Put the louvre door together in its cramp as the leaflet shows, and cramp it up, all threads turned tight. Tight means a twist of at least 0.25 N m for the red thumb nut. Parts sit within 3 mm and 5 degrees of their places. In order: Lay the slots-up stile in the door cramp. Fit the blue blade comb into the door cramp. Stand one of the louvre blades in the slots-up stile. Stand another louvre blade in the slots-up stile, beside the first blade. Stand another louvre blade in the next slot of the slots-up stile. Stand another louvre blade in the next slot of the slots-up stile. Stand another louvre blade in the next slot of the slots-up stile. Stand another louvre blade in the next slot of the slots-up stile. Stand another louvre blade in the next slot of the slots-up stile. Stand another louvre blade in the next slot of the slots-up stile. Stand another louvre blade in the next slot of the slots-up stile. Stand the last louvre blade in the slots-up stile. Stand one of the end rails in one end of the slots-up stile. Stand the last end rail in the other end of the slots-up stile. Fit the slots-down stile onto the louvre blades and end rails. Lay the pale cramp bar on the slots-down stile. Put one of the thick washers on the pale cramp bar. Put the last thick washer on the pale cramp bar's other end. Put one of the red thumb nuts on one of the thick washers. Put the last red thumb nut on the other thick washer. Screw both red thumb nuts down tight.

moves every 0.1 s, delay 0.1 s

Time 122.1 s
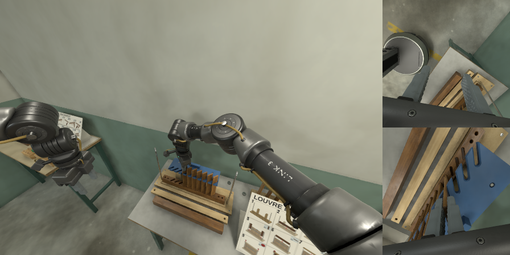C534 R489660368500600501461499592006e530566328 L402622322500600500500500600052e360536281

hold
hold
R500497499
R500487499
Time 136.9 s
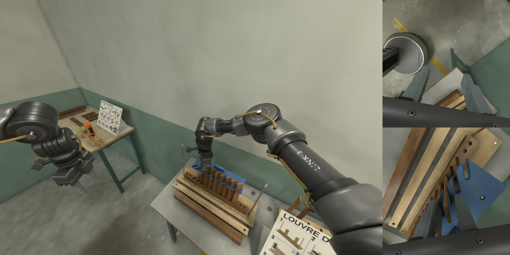C534 R517660371500600500482500598028e557560333 L402622322500600500500500600052e360536281

R502467499500508500500
R511469495500518500500
R526474490499530500500e534483498
R545481485499537500500e553486496
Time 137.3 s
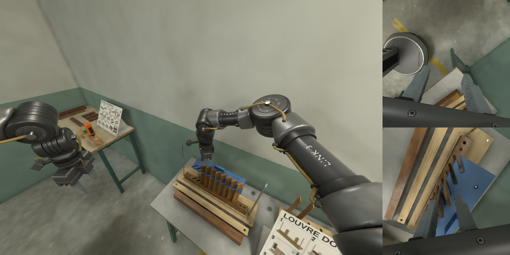C534 R519648370500600501493499600028e561553332 L402622322500600500500500600052e360536281

R560488480500539500500
R570495476500537500500
R573498474500534501500
R572500474499532501500
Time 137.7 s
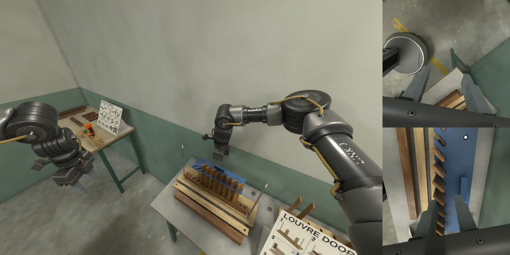C534 R539643363500600501542499591028e584549329 L402622322500600500500500600052e360536281

R570501474499531500500e567503472
R570502474499531499500e563503468
R569502474500531500500e560502463
R571503473500532500500
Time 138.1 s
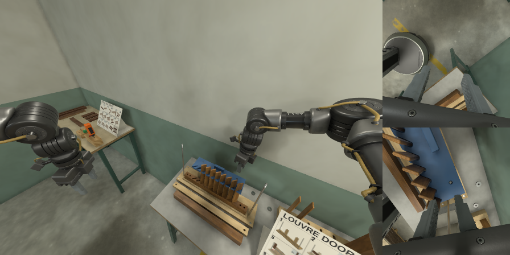C534 R566643353500600501575500566028e611551318 L401622322500600500500500600052e360536281

R571503473499532500500
R572504472499532500500
R570504473500533500500
R570506472500534500500
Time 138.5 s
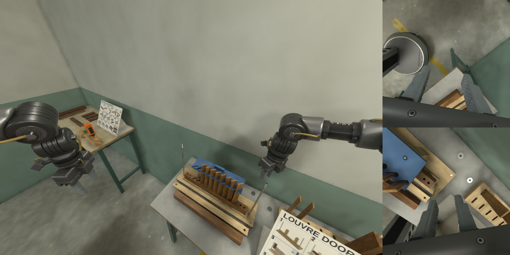C534 R593644342500600500596500529028e632554301 L401622322500600500500500600052e360536281

R569506473500534500500e534509449
R569508472499535500500
R569511472499536499500
R565515474500534499500
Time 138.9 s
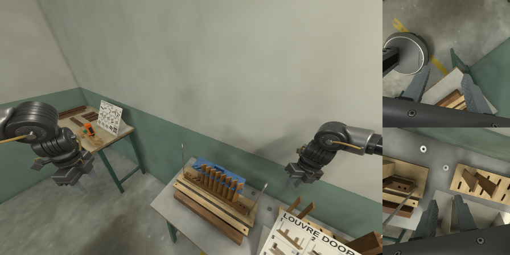C534 R620646331499600501599501483028e647557280 L401622322500600500500500600052e360536281

R557519478500530499500
R542522484500522500500
R522523491500512500500
R508519497
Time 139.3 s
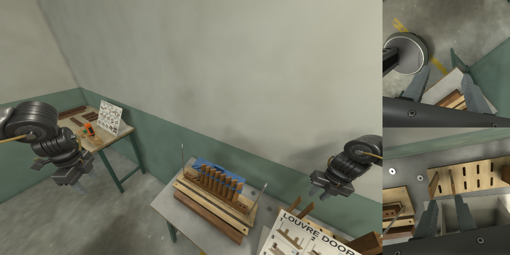C534 R641653322500600500584501446028e652563266 L401622322500600500500500600052e359536281

hold
hold
hold
R500500499
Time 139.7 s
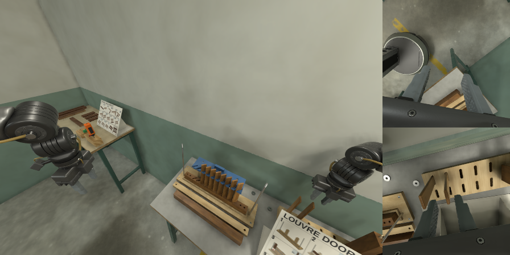C534 R644658321500600500582500443028e653564266 L402622322500600500500500600052e360536281

hold
hold
R500510500
R500521501499500499500
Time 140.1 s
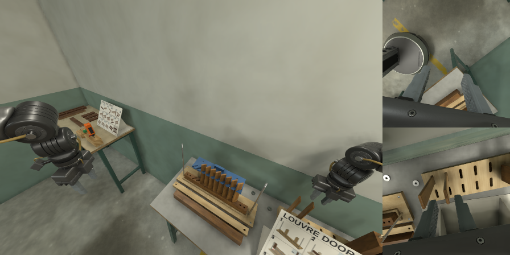C534 R644658321500600500582500443028e653564266 L401622322500600500500500600052e360536281

R500527500
R500526500
R500522500
R500517499
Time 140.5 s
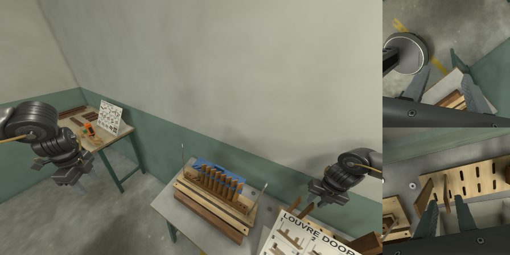C534 R644667321501600499582499443028e651566270 L402622322500600500500500600052e360536281

R500509500
hold
hold
hold
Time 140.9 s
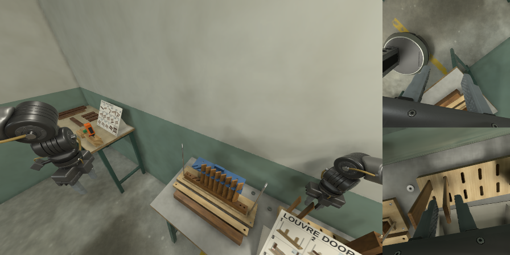C534 R644672321501600499582499443028e651567271 L401622322500600500500500600052e360536281

hold
R500500499500501500472
hold
hold
hold
